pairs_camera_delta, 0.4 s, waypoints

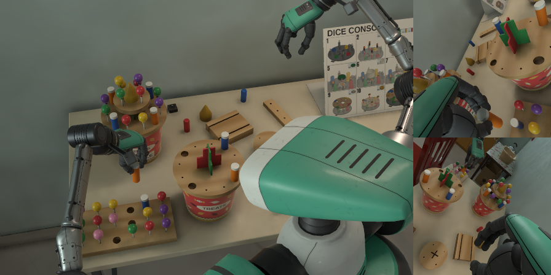R 234 -230 1264, 1 68 73, -98 16 -13, 22, tips 15 28 125, 24 65 126, 7 65 126, -10 40 66, -22 40 59. L -181 72 1197, 0 68 73, -57 60 -56, 13, tips 14 -33 124, 24 -60 125, 6 -60 124, -10 -42 56, -22 -42 51. Base. Camera 1126, 0 -68 -73

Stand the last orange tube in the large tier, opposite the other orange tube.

R: position x=+0 y=+0 z=-1 rotation rx=+0.0 ry=+0.0 rz=+0.0 thumb thumb_x=+0 thumb_y=+0 thumb_z=+0 middle middle_x=+0 middle_y=+0 middle_z=+0 little little_x=+1 little_y=+0 little_z=+0 | L: position x=+78 y=-60 z=+14 rotation rx=+0.4 ry=-0.1 rz=+0.0 grip=-13 thumb thumb_x=+2 thumb_y=-13 thumb_z=-4 index index_x=-1 index_y=+7 index_z=-3 middle middle_x=+0 middle_y=+4 middle_z=-2 ring ring_x=+0 ring_y=-1 ring_z=-1 little little_x=+1 little_y=+0 little_z=+0 | base forward=+0 left=+0 turn_left=+0.0
